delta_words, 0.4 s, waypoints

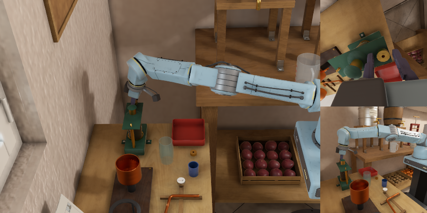R -171 1056 1347, -23 97 7, 26 -1 97, 40. Camera 1224, -4 62 78, 100 6 0

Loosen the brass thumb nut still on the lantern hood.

R left 10 up 4 away 8 tipnear 5 cw 40 tipleft 6
